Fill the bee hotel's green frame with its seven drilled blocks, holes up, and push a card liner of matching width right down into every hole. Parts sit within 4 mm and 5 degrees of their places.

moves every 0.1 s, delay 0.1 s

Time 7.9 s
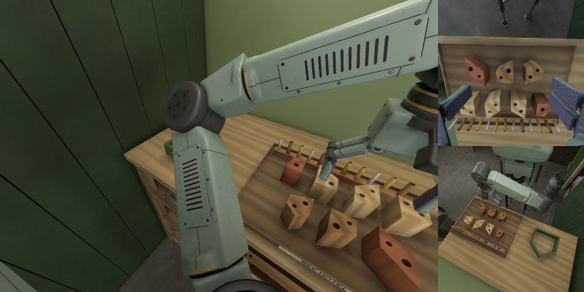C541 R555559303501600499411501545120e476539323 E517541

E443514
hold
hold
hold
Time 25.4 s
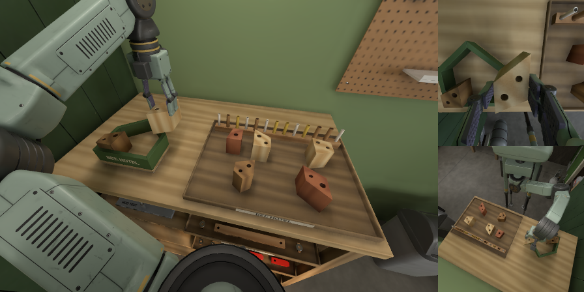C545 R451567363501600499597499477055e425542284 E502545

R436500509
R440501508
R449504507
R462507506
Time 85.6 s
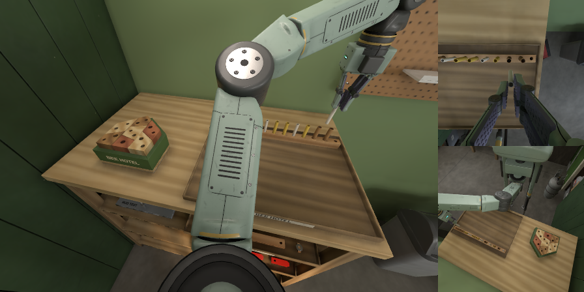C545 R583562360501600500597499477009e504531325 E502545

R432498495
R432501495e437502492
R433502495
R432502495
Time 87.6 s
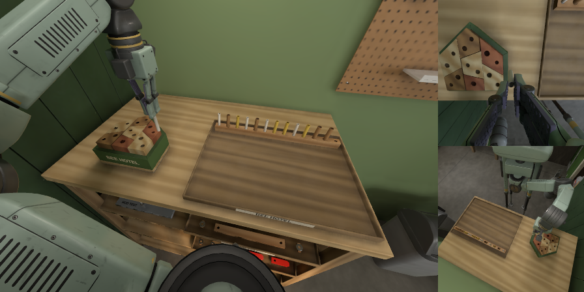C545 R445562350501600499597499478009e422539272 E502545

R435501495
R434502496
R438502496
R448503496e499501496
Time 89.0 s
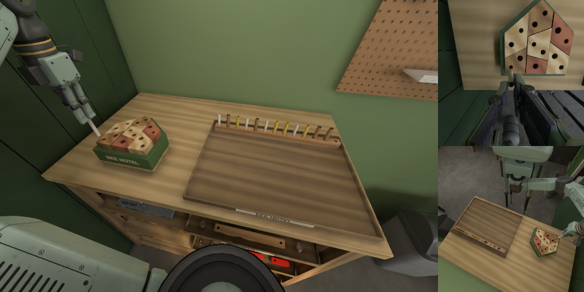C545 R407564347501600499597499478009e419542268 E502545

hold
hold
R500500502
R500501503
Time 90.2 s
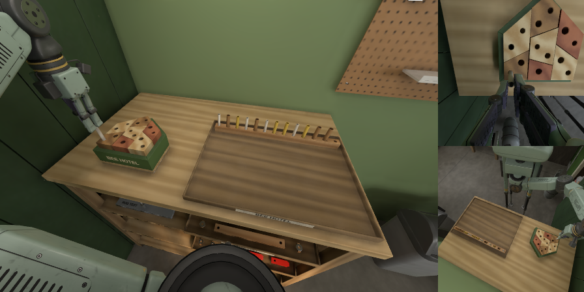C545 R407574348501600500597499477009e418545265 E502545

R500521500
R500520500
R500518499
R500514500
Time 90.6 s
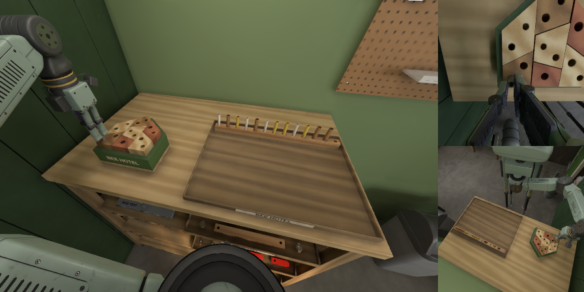C545 R407582348501600500597499478009e416549263 E502545

R500509500
R500505500
R500502500
hold
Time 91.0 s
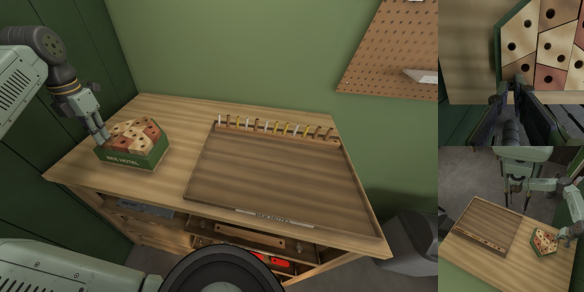C545 R407585348501600500597499478009e415550262 E502545

hold
R500501500500500500505
hold
hold
hold
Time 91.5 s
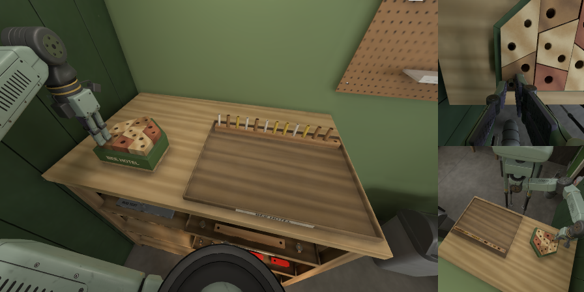C545 R407585348501600500597499477015e415550262 E502545

R500498500
R500494500
R504487501
R510479503
R523478507
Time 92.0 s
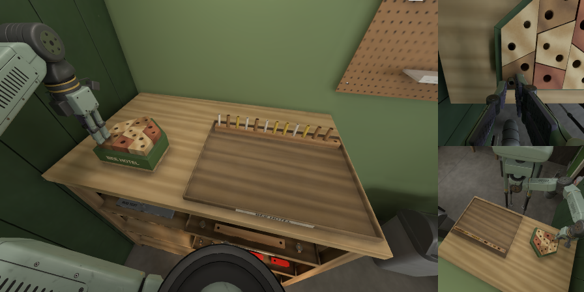C545 R408581349501600500597499478015e417548263 E502545

R537485512
R551494516499500500508
R559499519
R563499520
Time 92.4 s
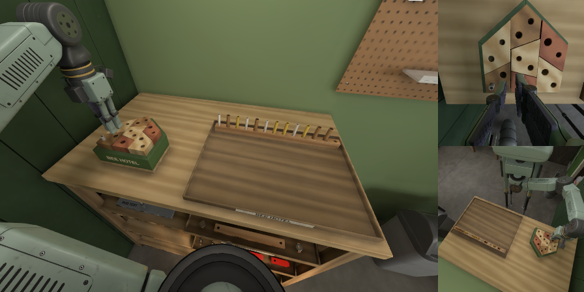C545 R424576354501600500597499478018e419544270 E502545

R563499520
R561500519
R563500520
R563500520
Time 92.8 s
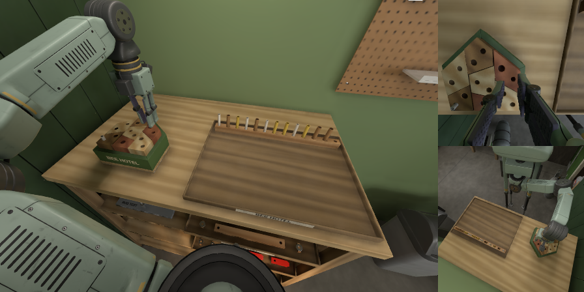C545 R450576362501600499597499478023e425540281 E502545

R561500519
R563499519
R563499520
R561500520
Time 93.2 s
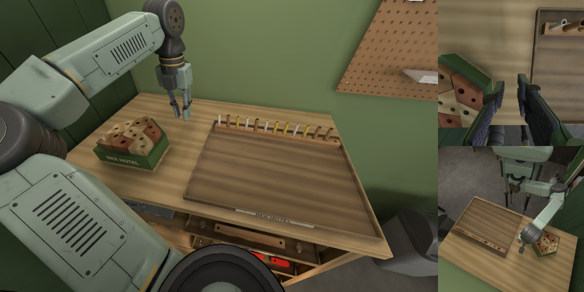C545 R476576370501600499597499478023e435537295 E502545

R563502520
R563507519e532509540
R560515518e531516539
R553521517e529514533
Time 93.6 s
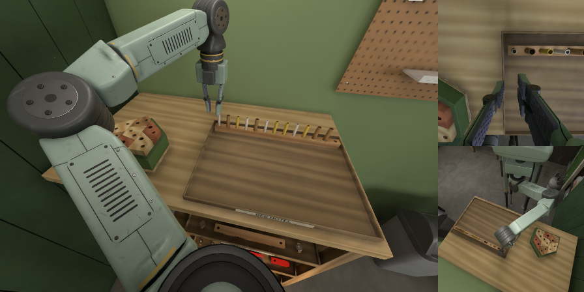C545 R502577377501600499597499478023e448539312 E502545

R544520514501500500500e526509525
R531515509
R516507505
R506502503
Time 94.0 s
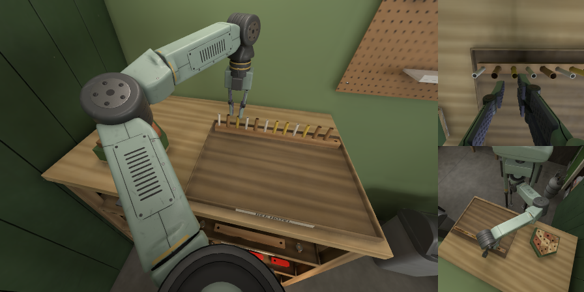C545 R518584382500600499597499478023e457542319 E502545

hold
hold
hold
hold
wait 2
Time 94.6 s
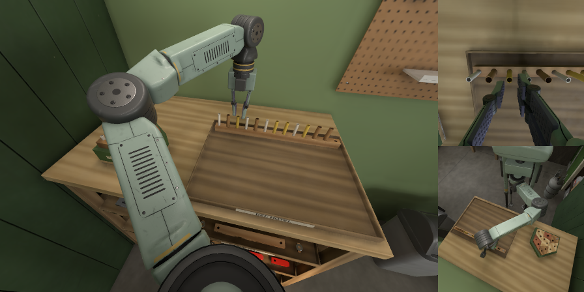C545 R519584383501600500597499478023e457542319 E502545

R499500499
hold
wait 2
R500505501
R499509501
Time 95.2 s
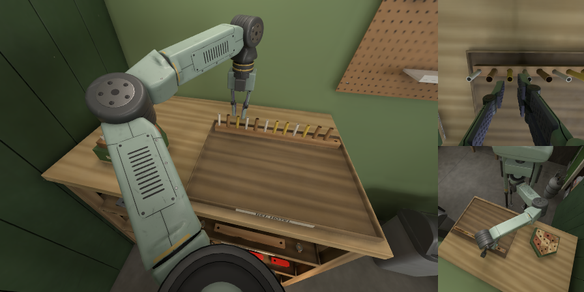C545 R519584382501600500597499478023e456542319 E502545

R499512501
R500511500
R500508499
R500504500500500500487
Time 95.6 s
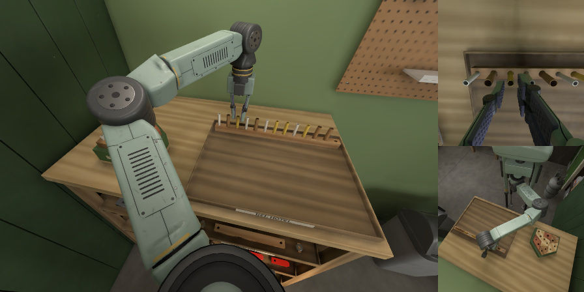C545 R518589383501600500597499478023e455544319 E502545

R500502500
hold
R500500500
hold
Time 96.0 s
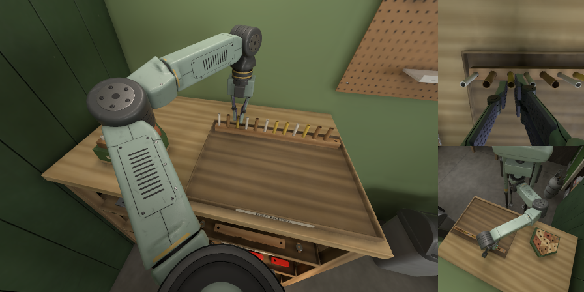C545 R518590383501600500597499478012e455544319 E502545

R500497500
R500492500500500500497
R500481500
R498470500
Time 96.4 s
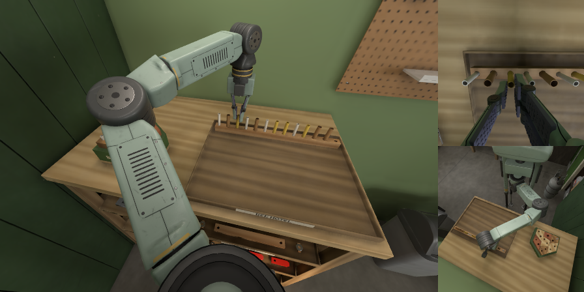C545 R518586383501600500597499478012e456543319 E502545

R491460498
R481455496
R464455493
R448461490
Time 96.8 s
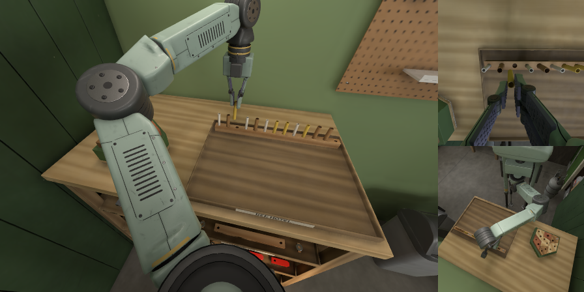C545 R511569381501600500597499477012e455536315 E502545

R437474488
R433487487
R433497486
R433501486
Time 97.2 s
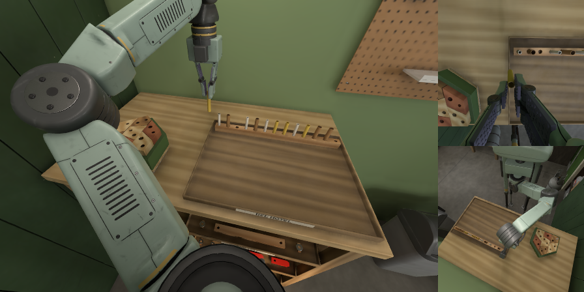C545 R484562376501600500597499478012e443534303 E502545

R434501486
R432501486
R433501487
R433500487
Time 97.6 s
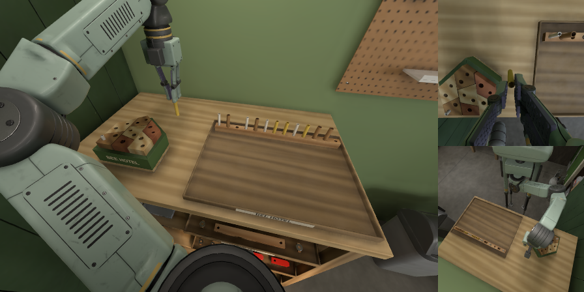C545 R457562371501600500597499478012e432537291 E502545

R432500486
R433500486
R434501487
R438501488
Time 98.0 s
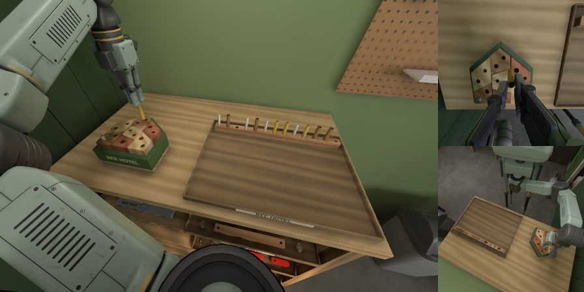C545 R429562365502600500597498478012e426540283 E502545

R446503489
R459505492
R474505495
R487503498
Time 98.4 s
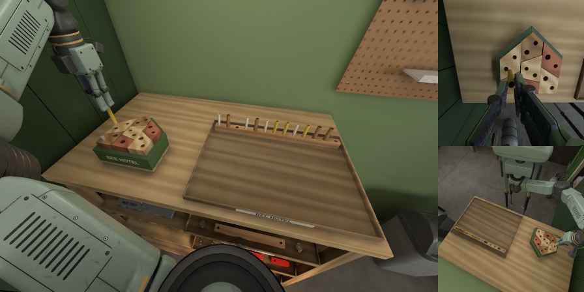C545 R411563361502600500597498478012e425541281 E502545

hold
R499500500
hold
hold
R501501502
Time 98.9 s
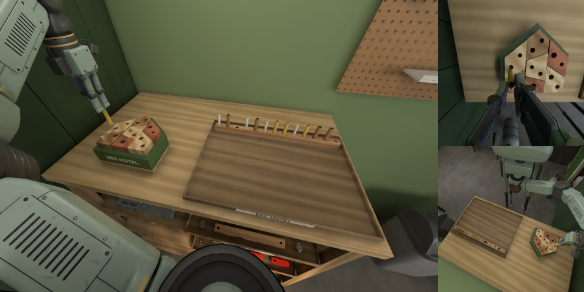C545 R410564361501600500597499478012e424541281 E502545

R501501503
R501504504
R501506503499500499500
R501510502
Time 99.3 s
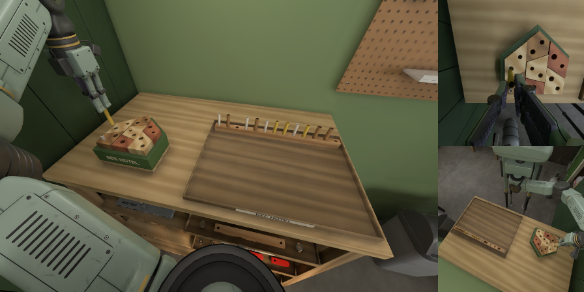C545 R410565362501600499597499478012e425542282 E502545

R501513501
R500517500
R500519500
R500521500
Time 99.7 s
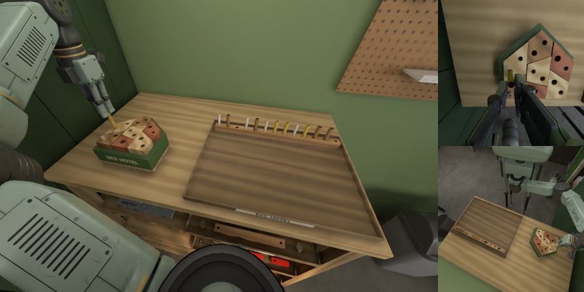C545 R411572363502600499597498478012e423545281 E502545

R500520500
R500521499
R500520500
R500517500
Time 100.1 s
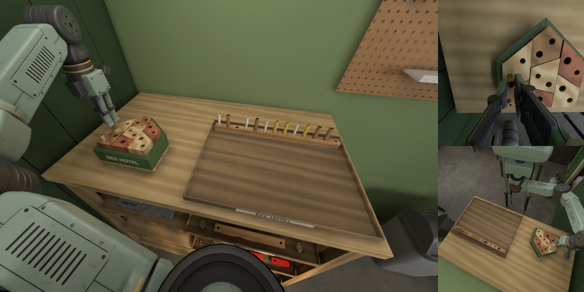C545 R411580363502600499597498478012e420549279 E502545

R500515500e497503495
R501510500e499497495
R500504500e501494496
R500501500
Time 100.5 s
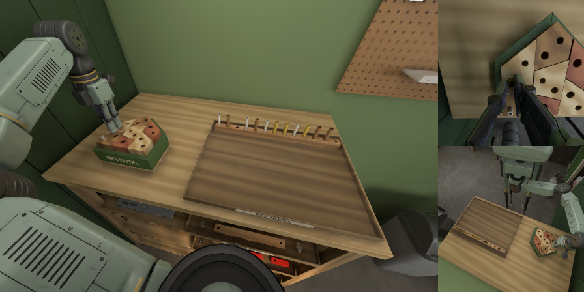C545 R411585363501600499597498478012e419549277 E502545

hold
hold
R500501500500500500504
hold
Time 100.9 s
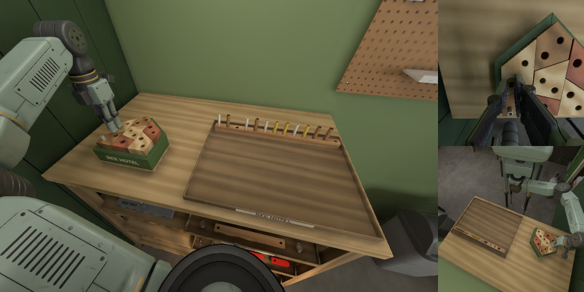C545 R411585363502600499597498478013e420549277 E502545

hold
hold
R500497500
R500494500
R504487501
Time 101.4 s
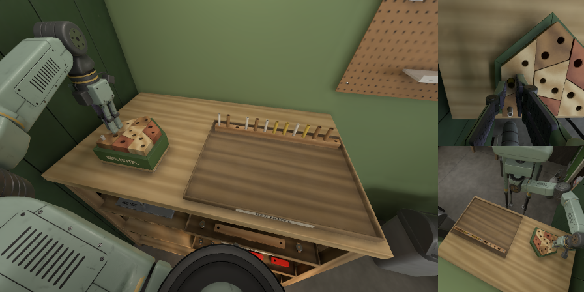C545 R411584363502600499597498478016e420549277 E502545

R511478503
R524477507
R541486511
R554495515500500500504
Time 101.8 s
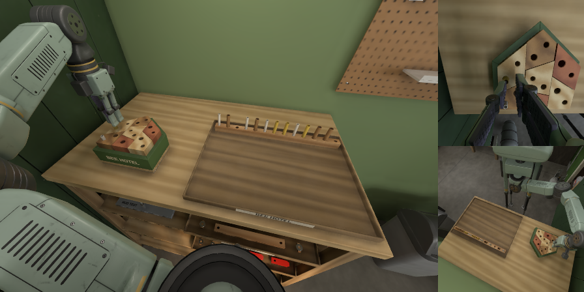C545 R417577364502600499597498478016e423544280 E502545

R560499517
R564499518500500500500
R565499518
R565499518
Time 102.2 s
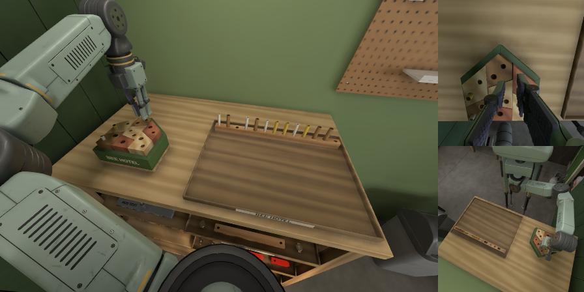C545 R443576371501600499598499478020e428542288 E502545

R564500517
R565501517
R563501518
R563506518
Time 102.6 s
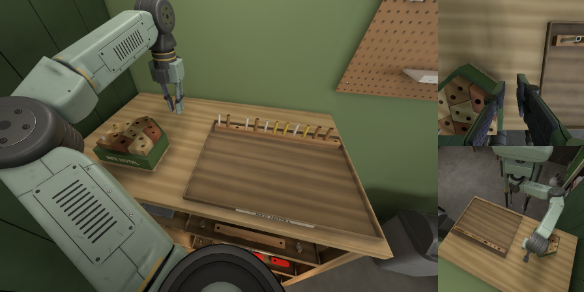C545 R469576378501600499598499478020e437540300 E502545

R563515517501500500500
R555521515
R546521512
R531515508
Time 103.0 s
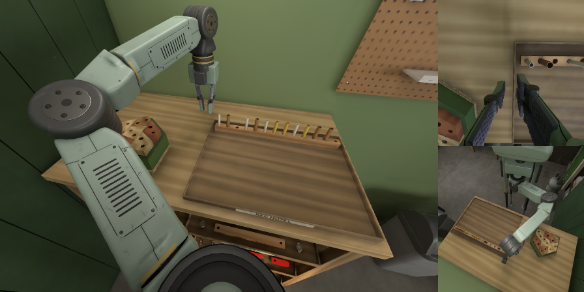C545 R494582385500600499598499478020e447541312 E502545

R518507505
R508502503
hold
hold
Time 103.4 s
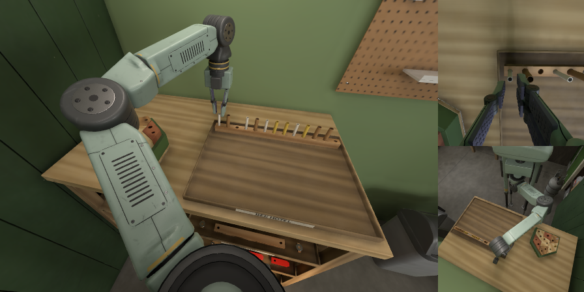C545 R501585387501600500598499478020e449542314 E502545

hold
R499504500
R498508500
R498511500
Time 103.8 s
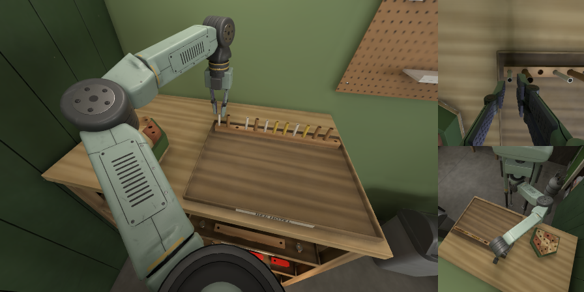C545 R500586387501600500598499478020e449543314 E502545

R499511500
R500508500
R500504500500500500489
R500501500
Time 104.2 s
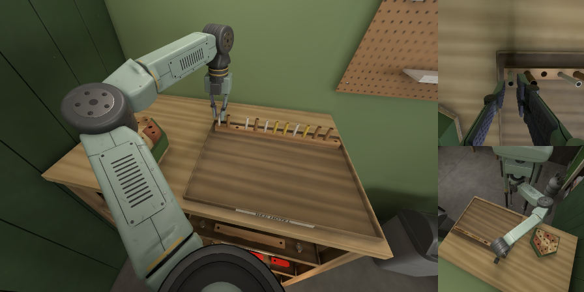C545 R500590387501600500598499478020e448544314 E502545

hold
hold
hold
hold
R500500500500500500497
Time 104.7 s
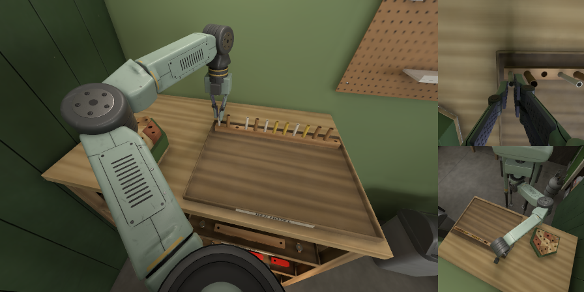C545 R500590387501600500598499478010e448544314 E502545

R500498500
R500494500
R500484500
R499474500
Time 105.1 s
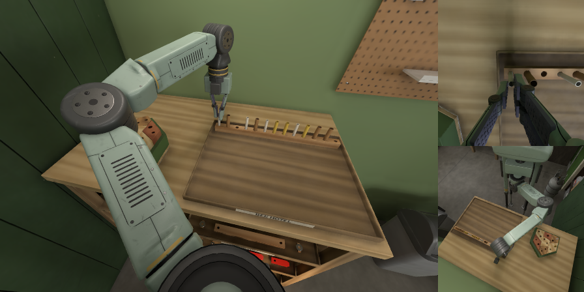C545 R500588387501600500598499478009e449543314 E502545

R495464499
R488460498
R474457494
R459460490
